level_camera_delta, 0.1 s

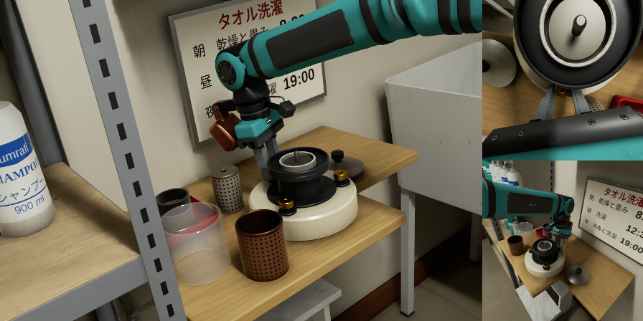R -7 447 950, 12 99 -7, -51 0 -86, 31. Camera 518, -6 40 91, 99 16 0

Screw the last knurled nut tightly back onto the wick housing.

R499499497500454500500
